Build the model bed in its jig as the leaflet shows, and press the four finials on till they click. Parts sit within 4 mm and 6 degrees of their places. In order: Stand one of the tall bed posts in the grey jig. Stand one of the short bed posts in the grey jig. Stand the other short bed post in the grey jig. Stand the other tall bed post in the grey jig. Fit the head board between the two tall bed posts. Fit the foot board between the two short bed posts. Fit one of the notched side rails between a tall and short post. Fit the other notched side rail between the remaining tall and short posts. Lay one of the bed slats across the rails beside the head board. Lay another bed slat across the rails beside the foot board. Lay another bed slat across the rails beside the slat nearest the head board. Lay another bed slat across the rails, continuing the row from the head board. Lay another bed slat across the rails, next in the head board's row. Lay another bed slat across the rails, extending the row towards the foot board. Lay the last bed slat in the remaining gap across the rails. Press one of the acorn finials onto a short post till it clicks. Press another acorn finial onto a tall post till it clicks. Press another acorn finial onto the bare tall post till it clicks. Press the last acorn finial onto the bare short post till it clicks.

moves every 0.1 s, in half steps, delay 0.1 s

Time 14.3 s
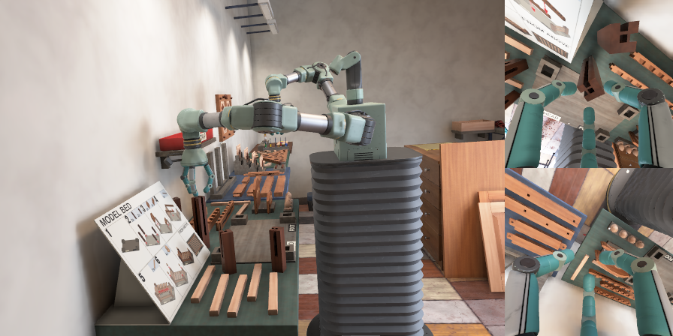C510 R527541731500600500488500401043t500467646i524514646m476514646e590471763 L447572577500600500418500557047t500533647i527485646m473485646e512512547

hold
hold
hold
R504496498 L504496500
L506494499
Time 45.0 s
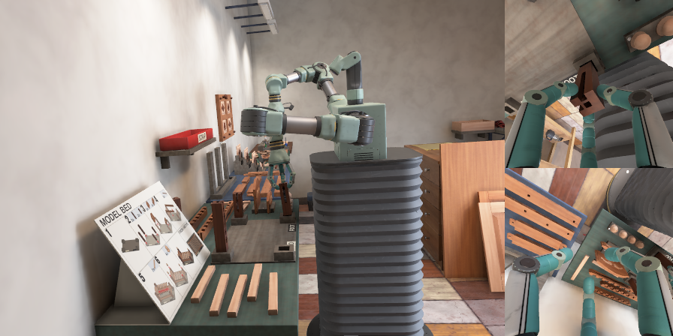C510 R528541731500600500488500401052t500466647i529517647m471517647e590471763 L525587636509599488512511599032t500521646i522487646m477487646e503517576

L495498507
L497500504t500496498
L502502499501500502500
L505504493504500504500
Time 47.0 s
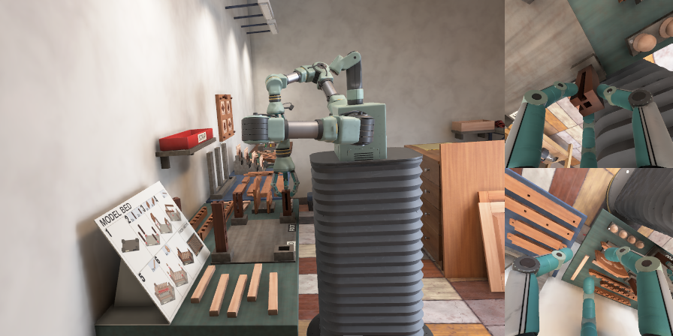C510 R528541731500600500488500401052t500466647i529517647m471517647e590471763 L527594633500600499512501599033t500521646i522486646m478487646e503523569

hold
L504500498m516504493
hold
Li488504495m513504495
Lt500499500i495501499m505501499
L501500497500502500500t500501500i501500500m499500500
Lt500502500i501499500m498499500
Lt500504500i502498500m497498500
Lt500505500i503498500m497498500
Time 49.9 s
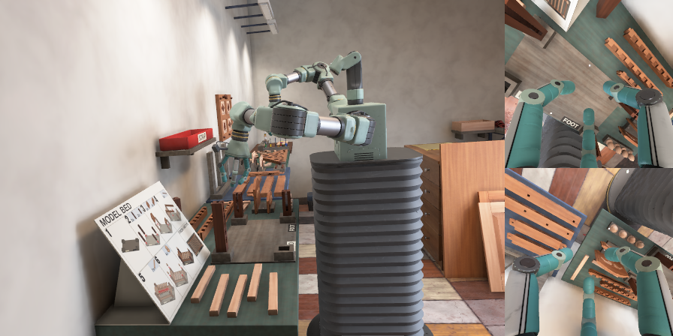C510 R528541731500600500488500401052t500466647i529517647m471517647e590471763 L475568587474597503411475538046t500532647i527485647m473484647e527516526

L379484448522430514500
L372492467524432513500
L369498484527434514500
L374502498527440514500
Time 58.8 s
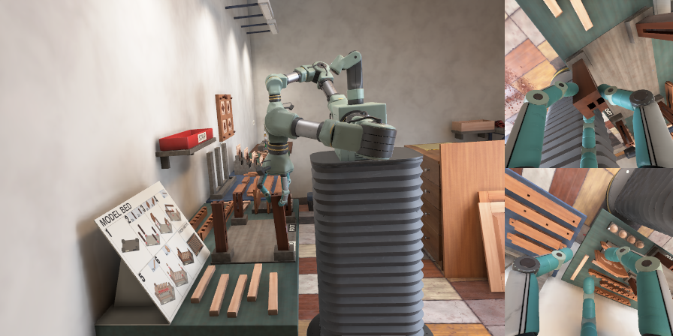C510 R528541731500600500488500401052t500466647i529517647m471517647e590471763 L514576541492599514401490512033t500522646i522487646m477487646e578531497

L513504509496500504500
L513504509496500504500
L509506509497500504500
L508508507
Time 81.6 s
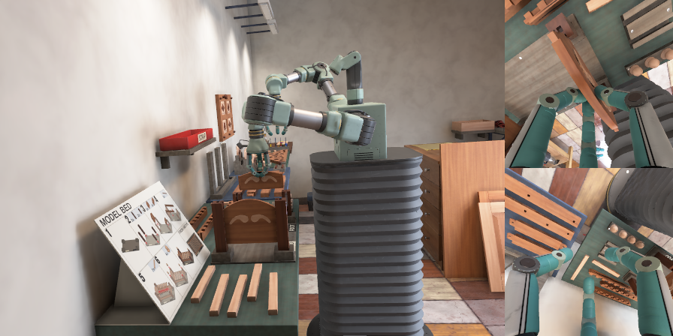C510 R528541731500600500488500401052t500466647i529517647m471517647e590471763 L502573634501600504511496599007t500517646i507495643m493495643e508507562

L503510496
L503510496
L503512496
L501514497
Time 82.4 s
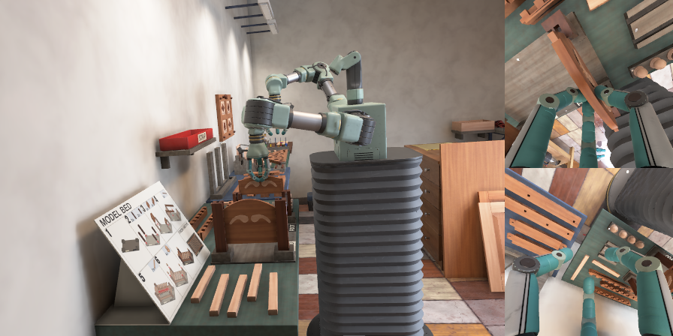C510 R528541731500600500488500401052t500466647i529517647m471517647e590471763 L502578634501600504512496599007t500517646i507495643m493495643e507510562

hold
L504516498
L503536496499500503500
L503552496
L503554496
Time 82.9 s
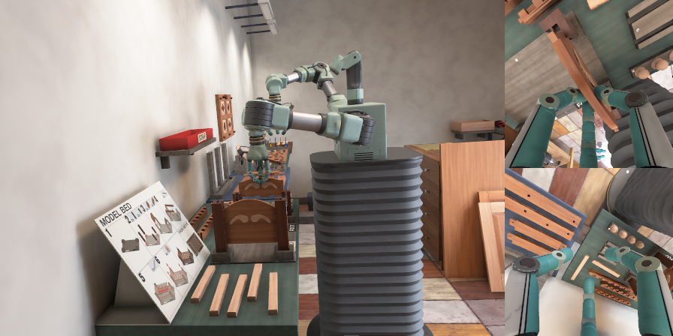C510 R528541731500600500488500401052t500466647i529517647m471517647e590471763 L502581634500600503512497599007t500517646i507495643m493495643e506512562

L504552498
L504550498
L502540499
L501530497
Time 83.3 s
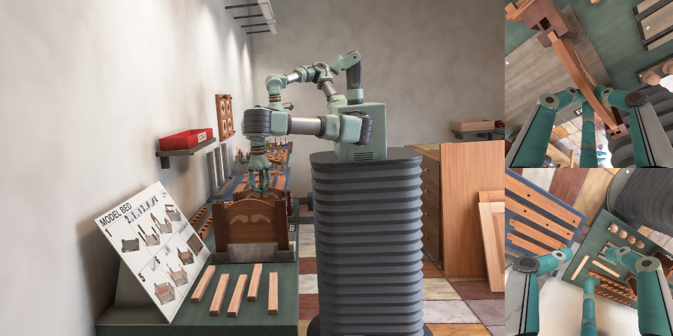C510 R528541731500600500488500401052t500466647i529517647m471517647e590471763 L502591634500600503512497599007t500517646i507495643m493495643e505518563

L501518497
L501510497
L502504499
hold
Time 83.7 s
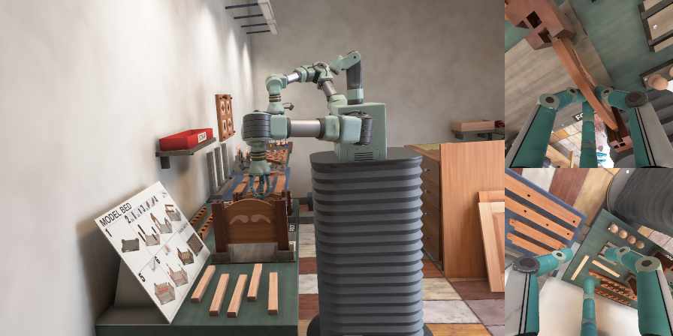C510 R528541731500600500488500401052t500466647i529517647m471517647e590471763 L502595633500600503512497599007t500517646i507495643m493495643e505521563

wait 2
Lt500485493i498505498m502505498
Lt500495498i500503499m500503499
L503498496t500501500i501500500m499500500
Lt500503500i502500500m498500500
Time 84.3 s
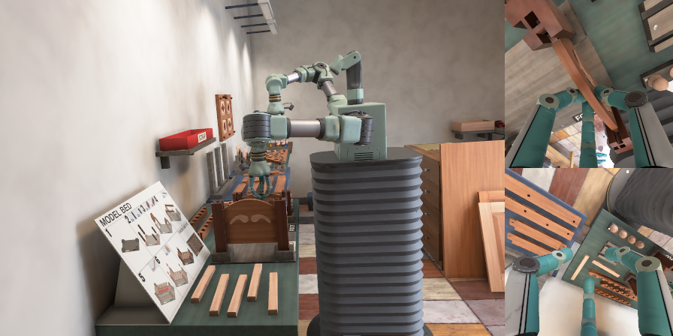C510 R528541731500600500488500401052t500466647i529517647m471517647e590471763 L502596634500600503512497599008t500517646i507494644m493494643e504521563

Lt500503500i503499500m497499500
Lt500504499i504498500m496498500
Lt500505500i510495502m491496502
Lt500503500i510496502m491496502
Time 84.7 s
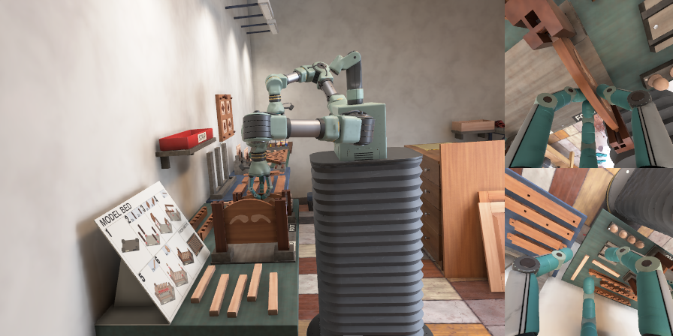C510 R528541731500600500488500401052t500466647i529517647m471517647e590471763 L502596633500600503512497599014t500521646i509493643m490493643e505521563

Li508496502m492496502
L502494499i505498502m495497502
L502470499
L501442497t500504500i506497501m494497501
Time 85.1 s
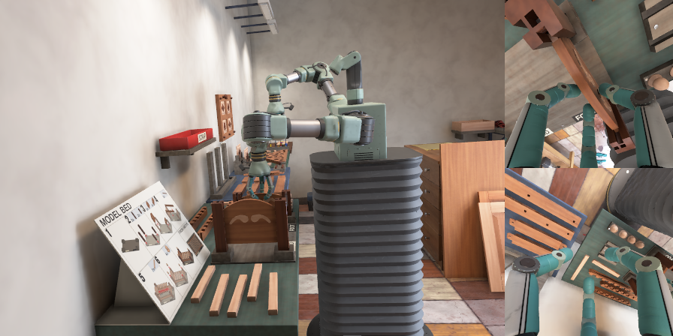C510 R528541731500600500488500401052t500466647i529517647m471517647e590471763 L502596633500600503512497599029t500525646i519489646m481489646e505521563

L498414496501488502500
L495398494503474505500
L488384493503454510500
L479378493504440512500
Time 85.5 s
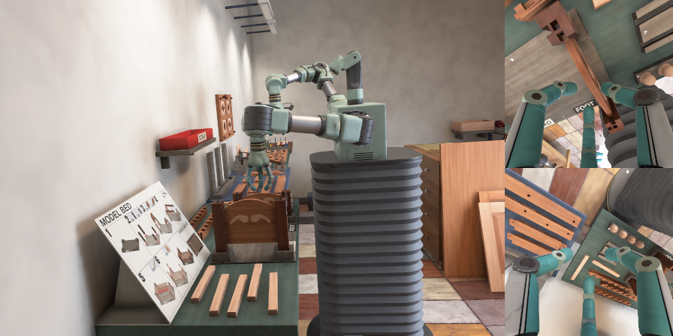C510 R528541731500600500488500401052t500466647i529517647m471517647e590471763 L501583633498600504506497600040t500528646i524486647m476486647e506513562

L465396493504432513500
L453426494506428513500
L437470498509428513500
L420508501512428514500
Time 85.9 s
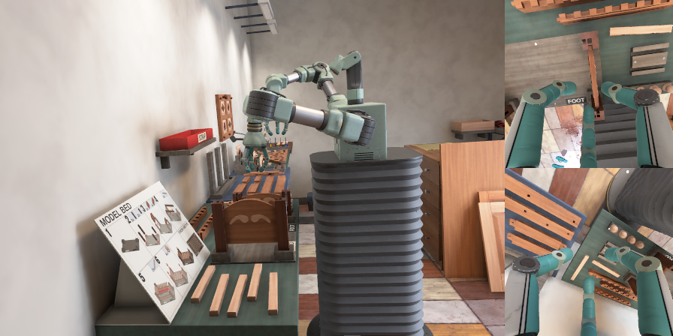C510 R528541731500600500488500401052t500466647i529517647m471517647e590471763 L496565632489599504468493594041t500528646i525486647m475486647e510503560

L408550503513428513500
L399578503513430513500
L395596505516432514500
L392602507517434516500
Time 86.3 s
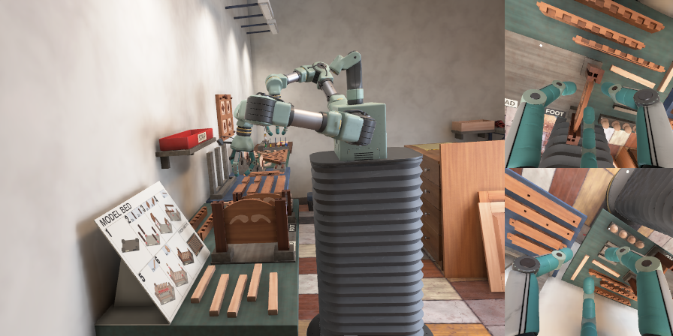C510 R528541731500600500488500401052t500466647i529517647m471517647e590471763 L480571633480598504431483571041t500528646i525486647m475486647e507509562

L393604508520434514500
L396602507520436514500
L409600505520444513500
L427594505517454512500
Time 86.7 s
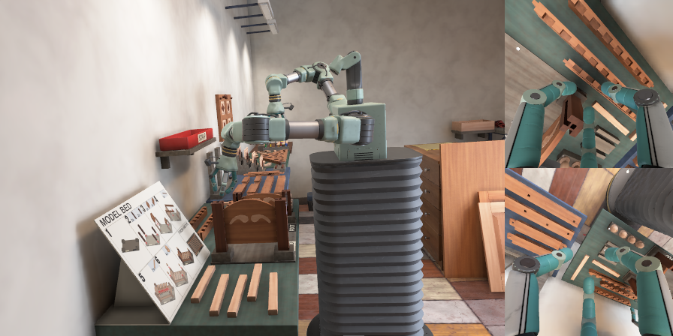C510 R528541731500600500488500401052t500466647i529517647m471517647e590471763 L460589635471595505411471535041t500528646i525486647m475486647e503525567

L453582503511470508500
L474568502507484505500
L491542500
hold
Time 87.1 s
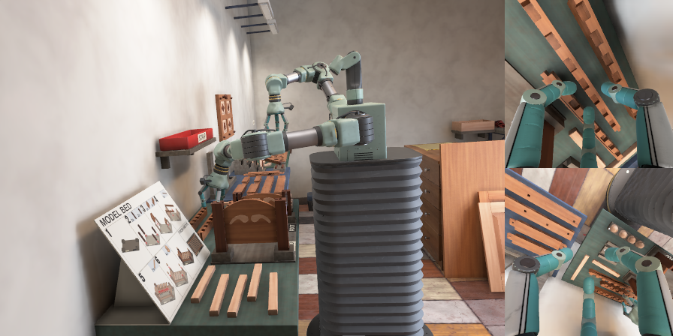C510 R528541731500600500488500401052t500466647i529517647m471517647e590471763 L449605635465594504407465513041t500528646i525486647m475486647e502538571

hold
L504498498
hold
hold
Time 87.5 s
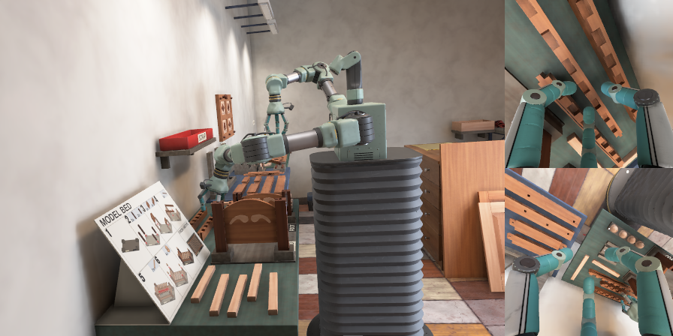C510 R528541731500600500488500401052t500466647i529517647m471517647e590471763 L449607636464593505407464512041t500528646i525486647m475486647e502540571

L501500497498498496500
L500504496498498492500
L500512496497498486500
L498520496497498479500
L496528497496500473500
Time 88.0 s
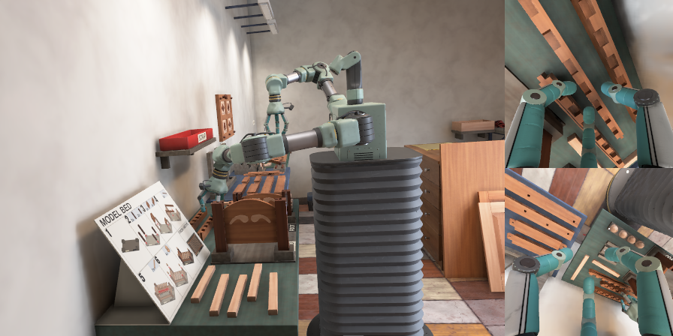C510 R528541731500600500488500401052t500466647i529517647m471517647e590471763 L449608635468595504406468511041t500528646i525486647m475486647e502540573

L496532500496500469500
L495534498497500468500
L496532500498500470500
L497526499498500474500
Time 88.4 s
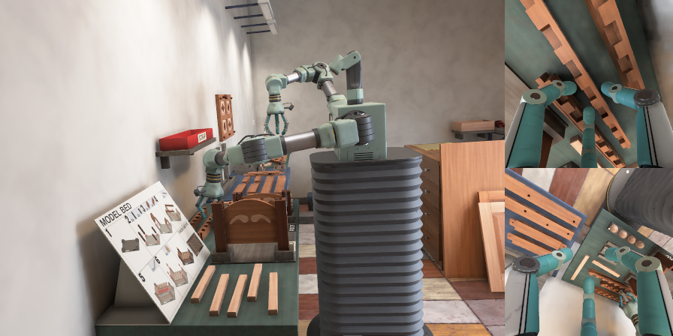C510 R528541731500600500488500401052t500466647i529517647m471517647e590471763 L448614635486599501402486512041t500528646i525486647m475486647e501542582

L500520500499498480500t500496500i496502500m504502500
L501510497499500489500t500489500i490506500m510506500
Lt500495498i493504497m507504497
L503498496t500487495i483510492m517510492
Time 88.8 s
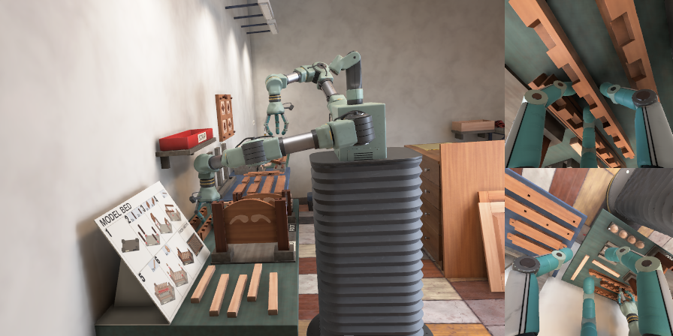C510 R528541731500600500488500401052t500466647i529517647m470517647e590471763 L448619636500600500401500511034t500525647i522487647m478487647e502545591

Lt500481490i477514485m523514485
L504496498500500500500t500479490i478514486m522514486
Li484513489m516513489
Li488512491m512512491
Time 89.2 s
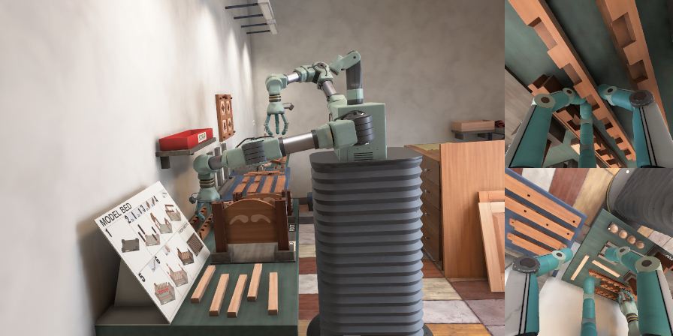C510 R528541731500600500488500401052t500466647i529517647m471517647e590471763 L448619635500600500401500512013t500522646i506491641m494491641e502545591

hold
L502490495500500509500
L500486491502500517500
L497486484503500525500
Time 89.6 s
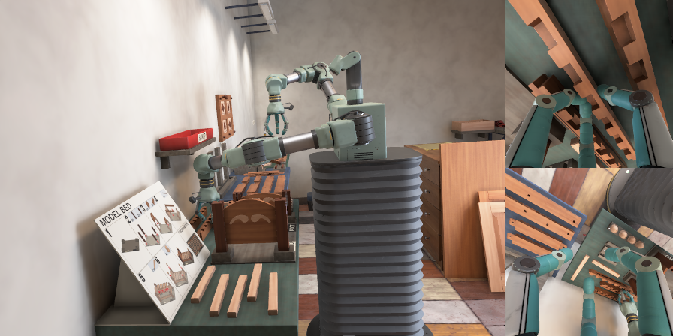C510 R528541731500600500488500401052t500466647i529517647m471517647e590471763 L448619635499600500401499512013t500522646i506491641m494491641e502545591

L498484479505500529500
L509466469505500529500
L522442458503500525500
L538418446503498510500
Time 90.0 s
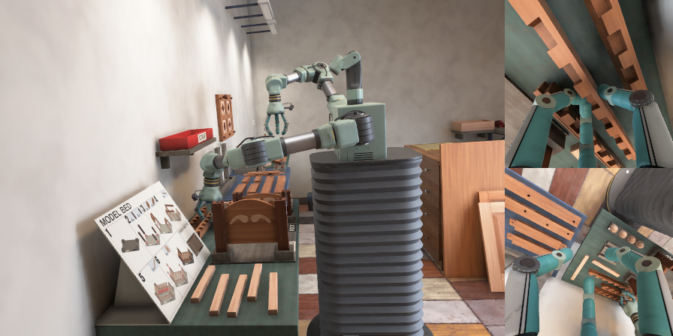C510 R528541731500600500488500401052t500466647i529517647m471517647e590471763 L447616632483599502402483512013t500522646i506491641m494491641e502543578

L553404436500498496500
L561394430498500483500
L564390426497500477500
L562386422497500475500
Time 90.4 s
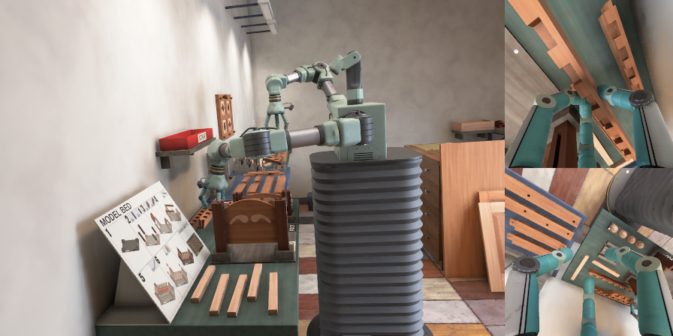C510 R528541731500600500488500401052t500466647i529517647m471517647e590471763 L454601622481598502403481511013t500522646i506491641m494491641e504533562

L559386422498500479500
L558388422498500483500
L556394423498500487500
L551404428498502492500
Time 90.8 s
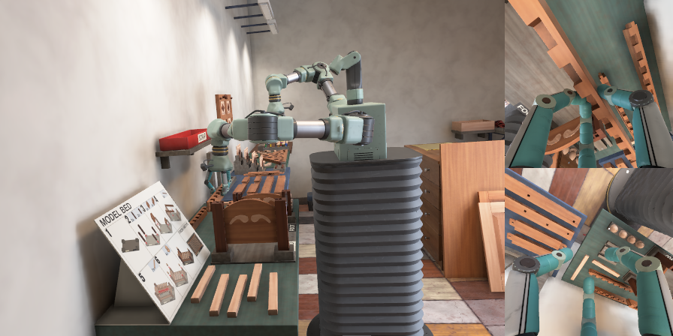C510 R528541731500600500488500401052t500466647i529517647m471517647e590471763 L465582608493600501401493511013t500522646i506491641m494491641e510520550

L544418436499502494500
L534448447
L527476460
L516494474
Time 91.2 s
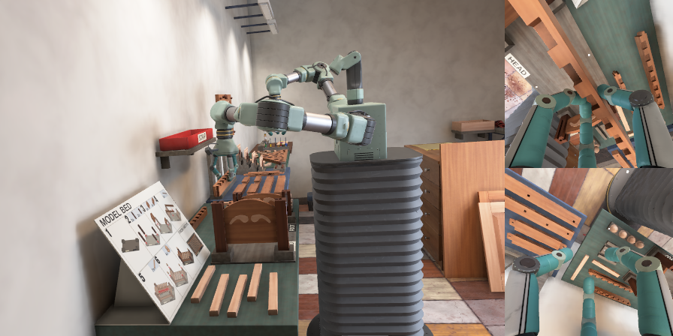C510 R528541731500600500488500401052t500466647i529517647m470517647e590471763 L473567597496600501401496512012t500522646i506491641m494491641e517511540

hold
hold
hold
hold
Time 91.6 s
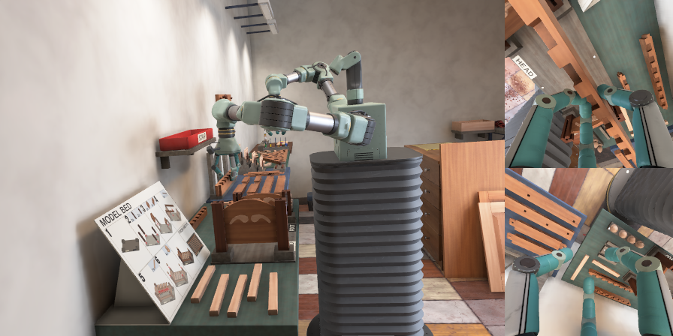C510 R528541731500600500488500401052t500466647i529517647m471517647e590471763 L474567594497600500401497512012t500522646i506491641m494491641e519511537

hold
L503498501
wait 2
L503506501501500502500
L504514503500500504500
L504516500
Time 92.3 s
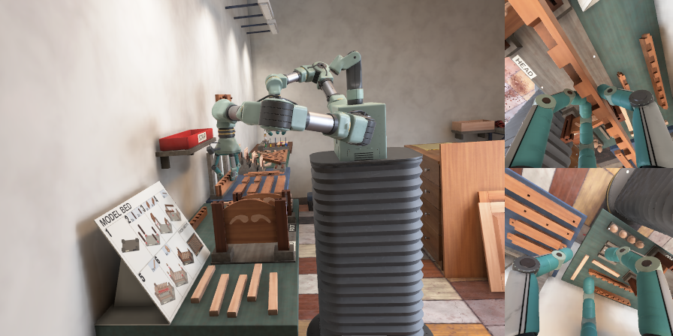C510 R528541731500600500488500401052t500466647i529517647m471517647e590471763 L474567594497600500401497512012t500522646i506491641m494491641e519511537

L504514500
L502512499
L502512499
L502512499
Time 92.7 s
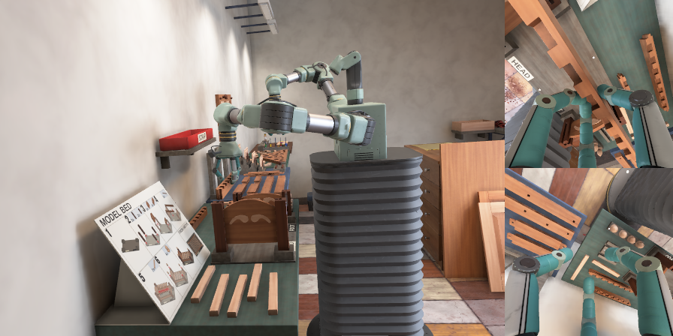C510 R528541731500600500488500401052t500466647i529517647m471517647e590471763 L475570594495600500401495512012t500522646i506491641m494491641e519513537

L504514498
hold
hold
L502498499
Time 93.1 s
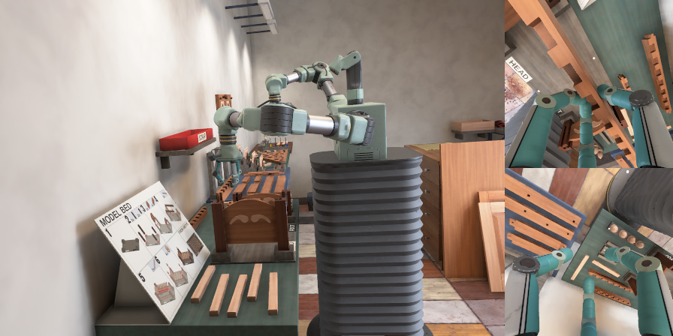C510 R528541731500600500488500401052t500466647i529517647m471517647e590471763 L475573594495600500401495512012t500522646i506491641m494491641e518515536

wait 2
L502512495
L500528491
L500544491
L502546495
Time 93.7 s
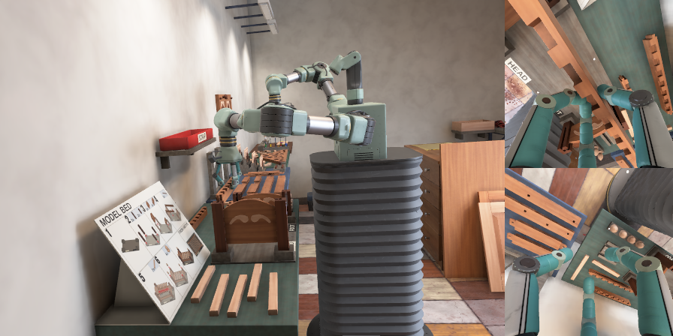C510 R528541731500600500488500401052t500466647i529517647m471517647e590471763 L474576593495600500401495512012t500522646i506491641m494491641e518516536

L504540498501500502500
L504530498
L502522499
L502516499
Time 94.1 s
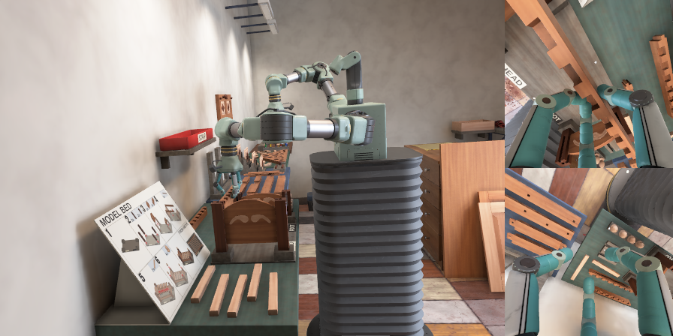C510 R528541731500600500488500401052t500466647i529517647m470517647e590471763 L474583593495600500401495512012t500522646i506491641m494491641e518521535

L503516501
L503518501
L503514501
hold
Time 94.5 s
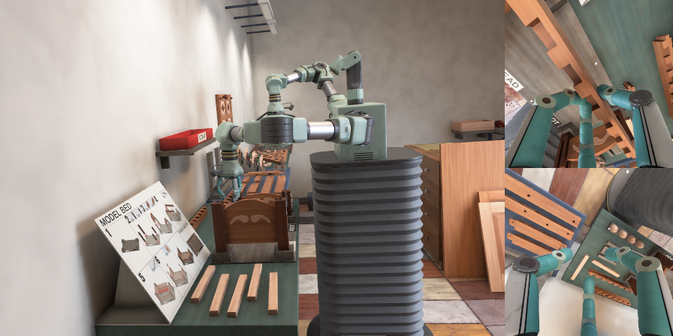C510 R528541731500600500488500401052t500466647i529517647m471517647e590471763 L474587593495600500401495512012t500522646i506491641m494491641e518523535

L502498499
hold
hold
L502514499502500499500
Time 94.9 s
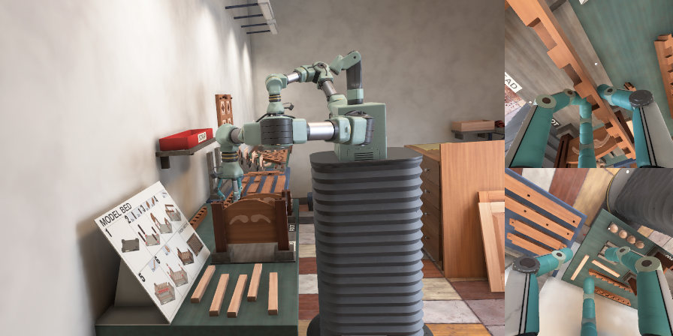C510 R528541731500600500488500401052t500466647i529517647m471517647e590471763 L474588593495600501401495512012t500522646i506491641m494491641e518523535

L502534499
L502550499502500499500
L502552499
L503552501
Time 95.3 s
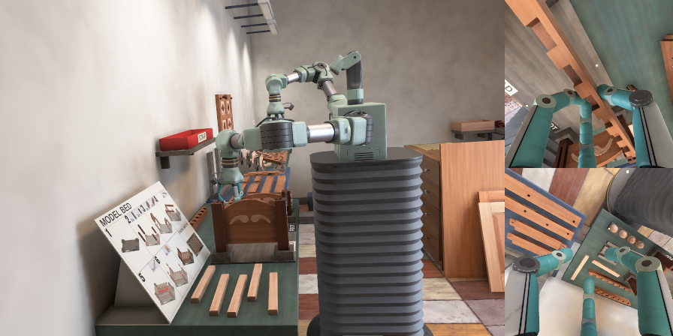C510 R528541731500600500488500401052t500466647i529517647m471517647e590471763 L474594593495600501401495512012t500522646i506491641m494491641e518526535

L504550500
L503540501
L502530499
L502518499
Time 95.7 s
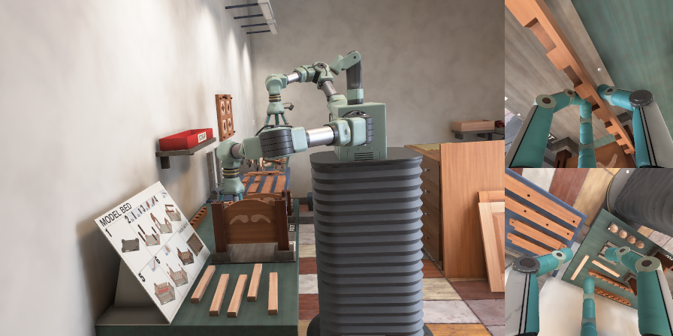C510 R528541731500600500488500401052t500466647i529517647m471517647e590471763 L474603593495600501401495512012t500522646i506491641m494491641e517532535

L504510498
hold
L502498499
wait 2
Lt500489496i494507496m506506496
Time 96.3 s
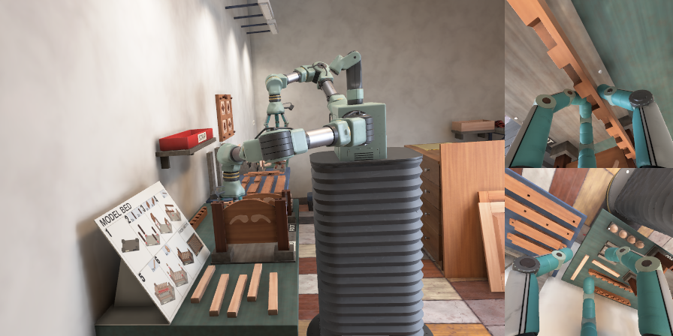C510 R528541731500600500488500401052t500466647i529517647m471517647e590471763 L474605593495600502401495512012t500522646i506491641m494491641e517534535

Lt500501500i499500500m501500500
Lt500502500i501499500m499499500
Lt500502500i502499500m498499500
Lt500503500i503498500m497498500
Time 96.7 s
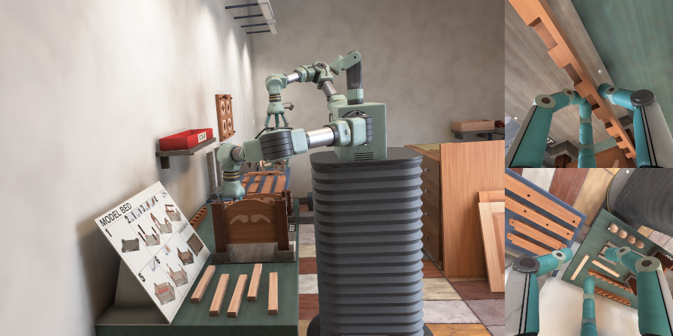C510 R528541731500600500488500401052t500466647i529517647m471517647e590471763 L474605593495600502401495512016t500524646i507490642m493490642e517533535

Lt500505500i509496502m491496502
Lt500506500i513496503m487496503
Lt500502501i513497504m487497504
L502494499i510498503m490498503
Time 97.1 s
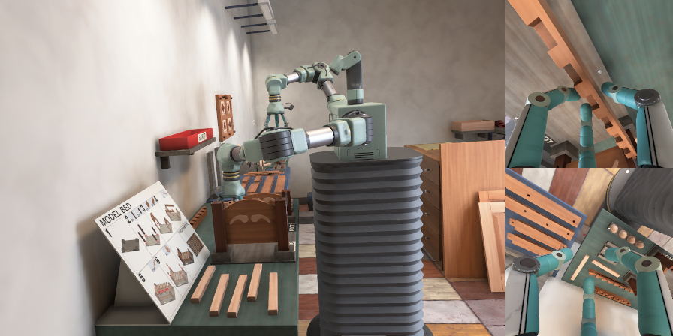C510 R528541731500600500488500401052t500466647i529517647m471517647e590471763 L474605593495600501401495512032t500530646i516487644m484487644e517533535

L502474499t500499500i506499502m494499502
L502448499
L502422499m498500501
L504408500i501500500
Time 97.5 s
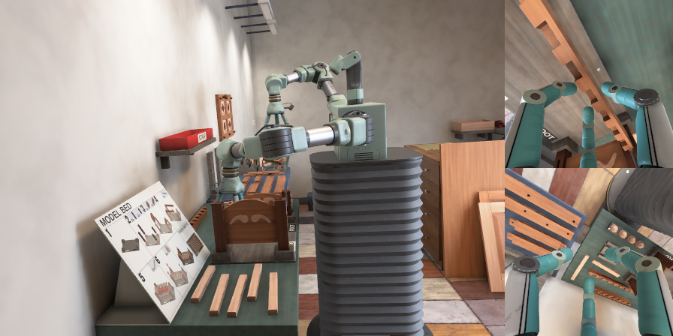C510 R528541731500600500488500401052t500466647i529517647m471517647e590471763 L474600593495600502401495512040t500529646i524485646m476485646e517531535

L503398501i501500500
L503398501
L502410499
L502428499
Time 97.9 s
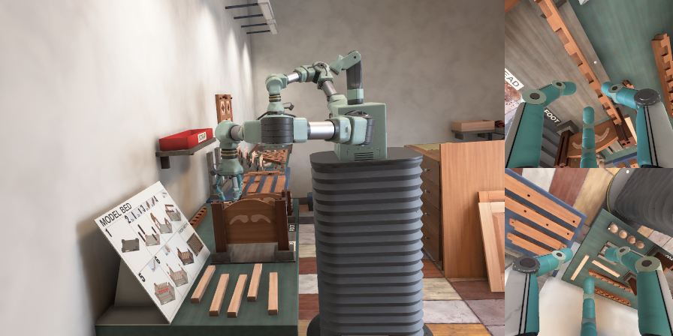C510 R528541731500600500488500401052t500466647i529517647m471517647e590471763 L474583593495600502401495512041t500529646i525485646m475485647e518522535

L502456499
L502478499
hold
hold
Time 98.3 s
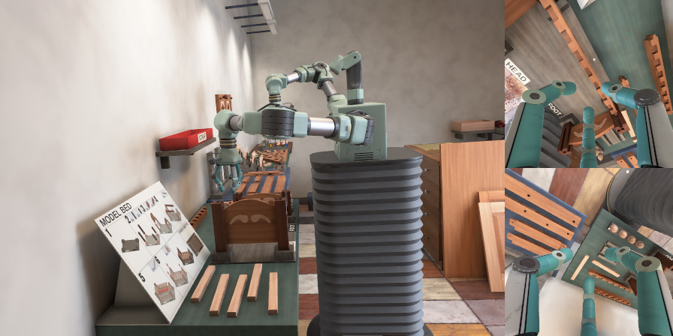C510 R528541731500600500488500401052t500466647i529517647m471517647e590471763 L474576593495600502401495512041t500529646i525485646m475485647e519517535

hold
B499498496
B498493483
B495486466
L505494506500502500500 B492479449
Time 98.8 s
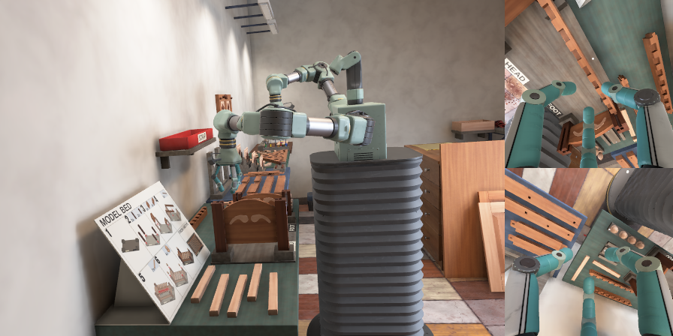C510 R529540732500600500487500401052t500466647i529517647m470517647e593471764 L474576595495600502401495514041t500529646i525485646m475485647e517517538

B490474438
B489471432
B489471432
B490474437
